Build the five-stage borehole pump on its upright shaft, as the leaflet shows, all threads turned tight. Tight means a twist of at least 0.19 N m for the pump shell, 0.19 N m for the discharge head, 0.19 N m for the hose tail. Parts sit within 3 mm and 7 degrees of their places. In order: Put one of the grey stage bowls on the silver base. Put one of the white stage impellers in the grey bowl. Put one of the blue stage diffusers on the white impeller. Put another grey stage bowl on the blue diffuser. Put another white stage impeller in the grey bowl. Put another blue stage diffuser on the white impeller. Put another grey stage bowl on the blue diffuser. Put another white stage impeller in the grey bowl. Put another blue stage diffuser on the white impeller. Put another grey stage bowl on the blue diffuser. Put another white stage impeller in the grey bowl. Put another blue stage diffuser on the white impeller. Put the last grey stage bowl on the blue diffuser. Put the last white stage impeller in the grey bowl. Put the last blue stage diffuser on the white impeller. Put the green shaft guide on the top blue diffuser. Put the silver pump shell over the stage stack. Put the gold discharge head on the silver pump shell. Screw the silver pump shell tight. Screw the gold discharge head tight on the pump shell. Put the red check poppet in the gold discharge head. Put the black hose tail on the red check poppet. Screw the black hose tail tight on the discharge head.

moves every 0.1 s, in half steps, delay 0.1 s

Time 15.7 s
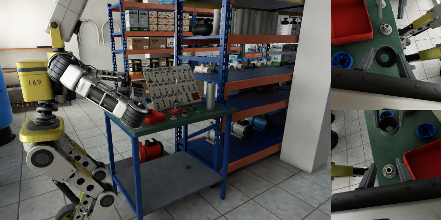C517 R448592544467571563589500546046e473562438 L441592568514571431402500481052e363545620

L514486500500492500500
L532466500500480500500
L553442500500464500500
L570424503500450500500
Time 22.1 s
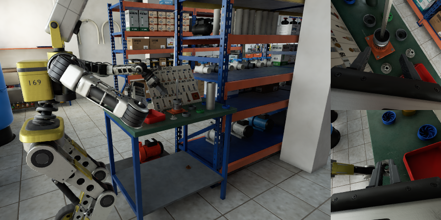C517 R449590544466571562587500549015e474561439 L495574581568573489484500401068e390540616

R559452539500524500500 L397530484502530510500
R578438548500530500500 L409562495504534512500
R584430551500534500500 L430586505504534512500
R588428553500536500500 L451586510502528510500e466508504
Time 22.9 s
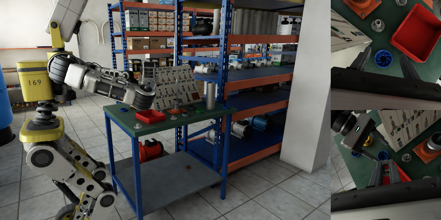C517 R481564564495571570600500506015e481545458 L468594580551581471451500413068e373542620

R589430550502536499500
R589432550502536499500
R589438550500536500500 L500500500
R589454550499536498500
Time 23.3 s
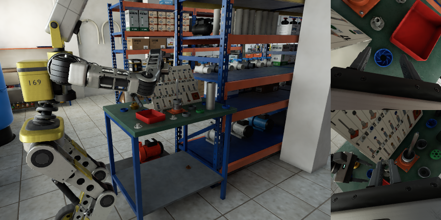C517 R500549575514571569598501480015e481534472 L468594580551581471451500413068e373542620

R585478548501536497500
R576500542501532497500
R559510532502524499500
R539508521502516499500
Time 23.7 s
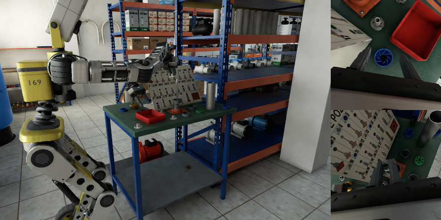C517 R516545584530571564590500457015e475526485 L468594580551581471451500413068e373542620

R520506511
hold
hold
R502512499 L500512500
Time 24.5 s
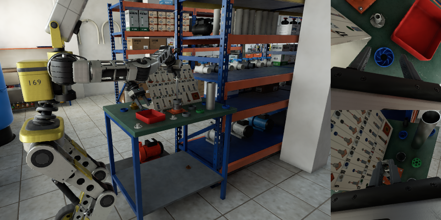C517 R520551586533571563588500453015e474528487 L468599580551581471451500413068e373544619

R500530500498500501500 L498526501
R500540500 L500514500
R501546502 L501506502500500500480
R501544502
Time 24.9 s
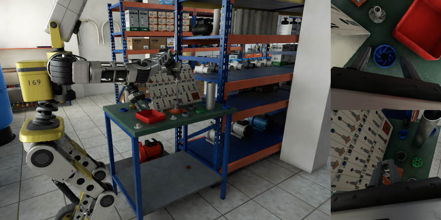C517 R520554586534570563588500453015e475530486 L468603580551581471451500413068e373545619

R501544502 L501502502
R501546502
R501546502 L500498500
R501550502 L500480500
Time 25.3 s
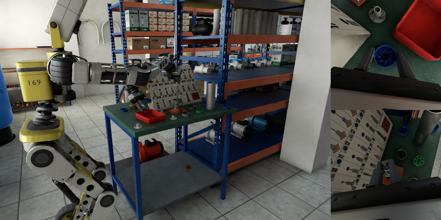C517 R520560586534570563588500453015e474533486 L468603580551581471451500413052e373545619

R501560502 L503458501
R501572502 L504448502
R500580500 L502452503
R500586500 L501470502
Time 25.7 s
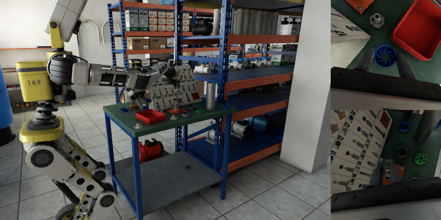C517 R520569586534570563588500453016e473538485 L468595580552581471451500413052e372542620

R500584500
R500570500
R500554500
R500542500
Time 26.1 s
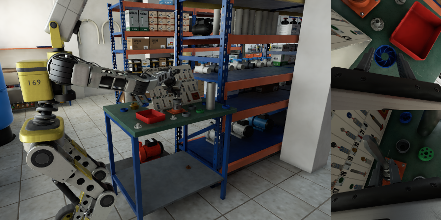C517 R520581586534570563588500453015e472543486 L468592580551581471451500413052e372541620

R500536500
R500532500
R500528500
R500524500
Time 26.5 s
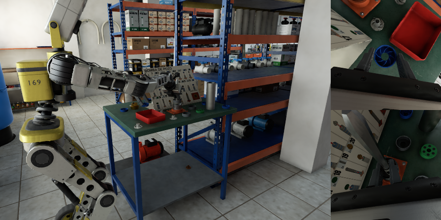C517 R520585586534570563588500453015e471545486 L468592580551581471451500413052e372541620

hold
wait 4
L504502502
hold
hold
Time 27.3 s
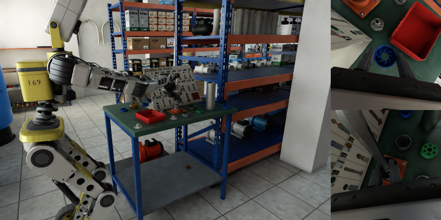C517 R520586586534570563588500453015e471545486 L468592580551581471451500413052e373542620

hold
R500520500
R500524500
R500526500
R500530500
hold
L501504502
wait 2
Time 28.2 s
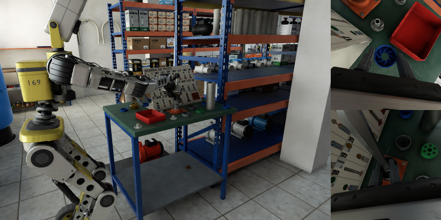C517 R520586586534569564588500453015e471545486 L468592580551581471451500413052e372542620

R500516500
R500504500 L504498502
R500502500 L509480503498498501500
R500502500498500501510 L518454502500496500500
R500502500498500501508 L531422503500492500500
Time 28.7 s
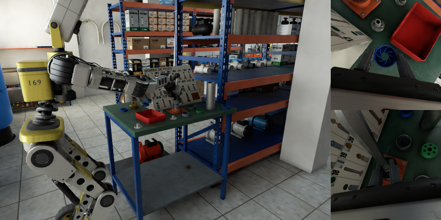C517 R520586586533570563588500453015e471545487 L469589581551581471452500412052e374540620

R499498498 L543398502500490500500e542464500
R497482495 L556388503500486500500e555460496
R497462485500500500540 L567390505500484500500e571460487
R501454460500498500540 L582400506500480500500e580462478
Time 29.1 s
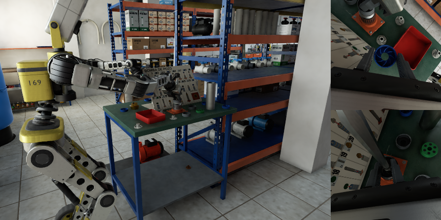C517 R520583585533571562588500453023e473543484 L479568581554581476459500409052e385533619

R512462433500494500540 L592410507500478500500e588460468
R541488418500488500512 L601422505500476500500e592460458
R562518421500484500500 L605434507502474499500e591458449
R560554436500486500500 L605464510502474499500
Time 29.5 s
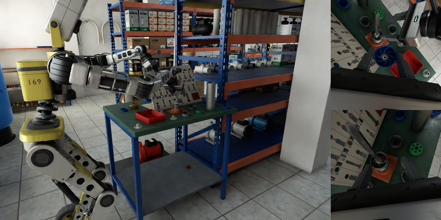C517 R525578571530571564591500458068e479544470 L499550583556581485475499403052e405524610

R545568456500490500500 L599488509502476499500
R523568477 L579506508502480499500
R507550493 L558510506502484499500
R498528501 L531510506
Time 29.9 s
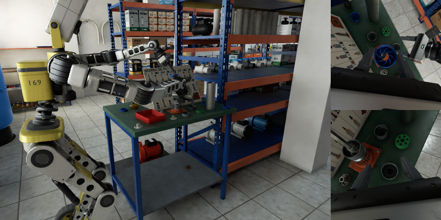C517 R533591563525571566593500464068e477549468 L518547584558581494491500400052e419520598

hold
hold
hold
hold
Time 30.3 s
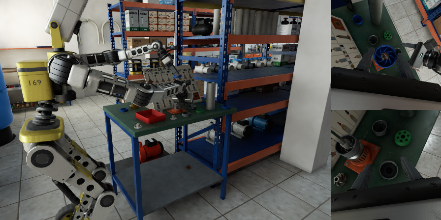C517 R533593564526571566593500464068e477550469 L521548585558581496493500400052e419520597

hold
hold
L499500498
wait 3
R499514498 L500516500
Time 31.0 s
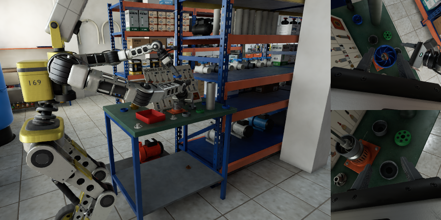C517 R533593564526571565593500464068e477550469 L521548584558581496493500400052e419520597

R499526498 L500536500
R500536500 L498560501
R502538499 L499572503
R500534500 L500582500
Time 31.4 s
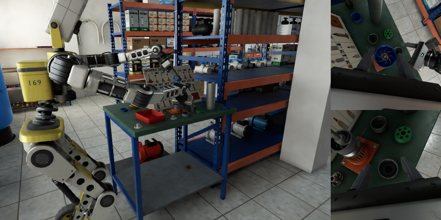C517 R533598563526571566593500464068e476552470 L520557585558581496493500400052e418526599

R500526500 L502584499
R500512500 L500584500
R500504500501500502481 L498580501
R500500500 L500564500
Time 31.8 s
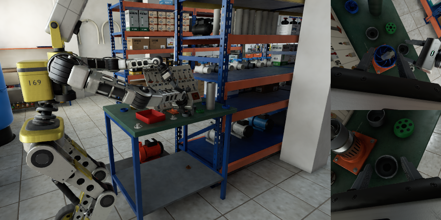C517 R533603563526571566593500464068e475553471 L521575585558581496493500400052e417534598

R500500500500500500500 L500546500
L499532498
R500496500 L499522498
R500478500 L502510499
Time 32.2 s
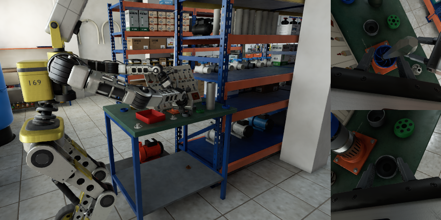C517 R533603563525571566593500464052e475553471 L520584584558581496493500400052e417538598

R500458500
R500448500
R502452499
R500470500
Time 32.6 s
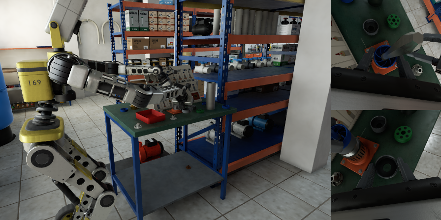C517 R533594563526571566593500464052e477550468 L521584584559581496493500400052e417538598

hold
hold
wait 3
R501502502
hold
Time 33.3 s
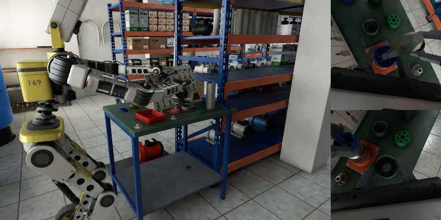C517 R533592563526571566593500464052e477549468 L521584584559581496493500400052e417538598

hold
hold
L500500500500500500500
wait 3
L500500500500500500516
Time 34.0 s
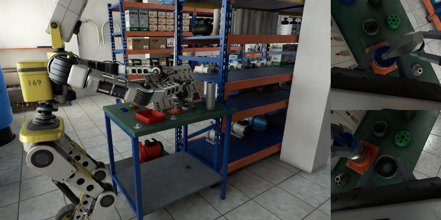C517 R533592563525571566593500464052e477549468 L521584584559581496493500400052e417538598

hold
hold
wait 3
R499492503 L496496501
R496472505 L484482501
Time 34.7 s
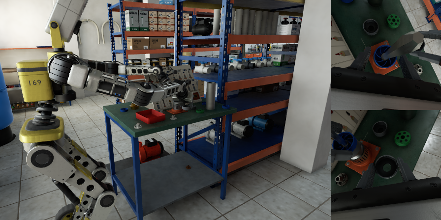C517 R533591563525571566593500464052e478549468 L520584584559581496493500400068e417538598

R494442512500498500500 L466464504500500500478
R490410517500496500500 L443446506
R485388525500496500500 L420442504500498500500
R484378526500496500500 L399458505499498498500
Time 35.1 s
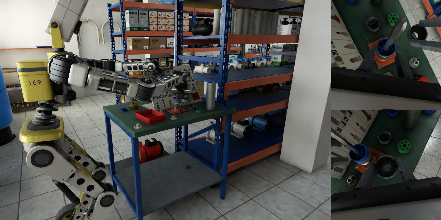C517 R531574567524571566594500465052e480541469 L509574585559581496493500400046e407534607

R485378527500496500500 L384474505498498497500
R483378529500494500500 L377484505498498497500
R476396539500492500500 L379484504501498497500
R465436558500490500500 L380486506501498497500
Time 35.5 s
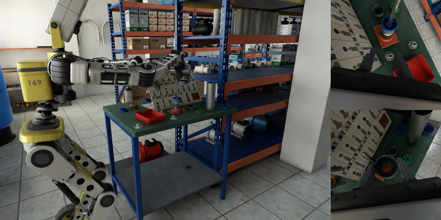C517 R527549573521571567595500470052e480528476 L484569586562579497495500400046e385533619

R460476569500490500500 L380492513
R465498561500490500500 L383504528498498497500
R477506540 L394520544498498494500
R489506520502496499500 L414540562500498493500
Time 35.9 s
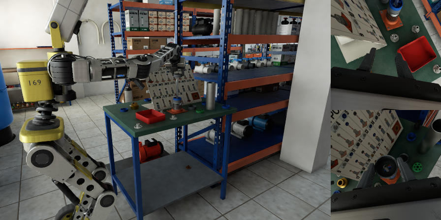C517 R520547586517571568597500476052e474523488 L460569592565576498497500400046e358531623

L433554578501496494500
R502500499500500500500 L450564589499496496500
L459568592498496494500
L462566589500496493500
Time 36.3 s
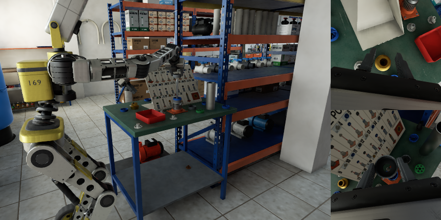C517 R519547586516571569597500477052e474523488 L448582610568573499499500400046e340527620

L465558580501498494500
L475542559501498494500
L485526537
L494512516
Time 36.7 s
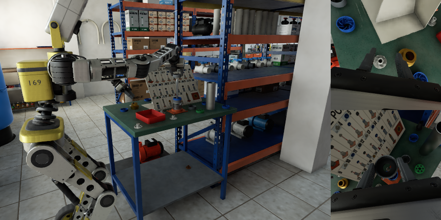C517 R519547586516571569597500477052e474523488 L442592623571570501501500400046e336526618

hold
hold
hold
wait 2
L501498497
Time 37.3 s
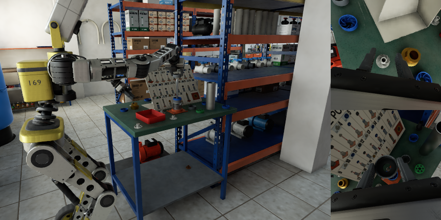C517 R519547586516571569597500477052e474523488 L442592623571571501501500400046e337526618

hold
hold
hold
R500514500 L498510501500490500483
R500532500 L498522501500482500500
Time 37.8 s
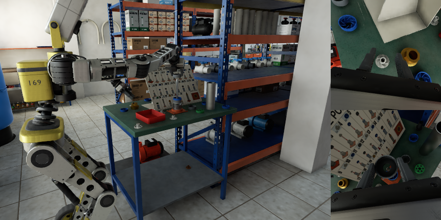C517 R519547586516571569597500477052e474524488 L442592623571571501502500400046e337526618

R501554502 L500534500500478500500
R500570500 L500540500500476500500
R500578500 L498536501500482500500
R502580499 L500526500
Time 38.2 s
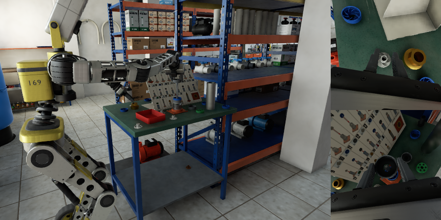C517 R519559586516571569597500477052e474531487 L442599623570571513518500402029e339529619

R500578500 L498514501
R500574500 L500506500500500500480
R500558500
R500542500
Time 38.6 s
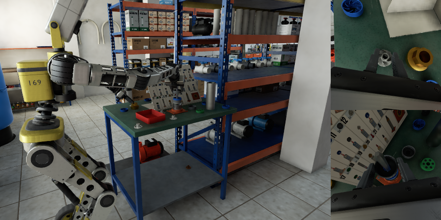C517 R520576586516571569597500477052e472539487 L442602623569571514519500402015e340530619

R500528500
R500518500 L500496500
R500508500 L500476500
L500456500
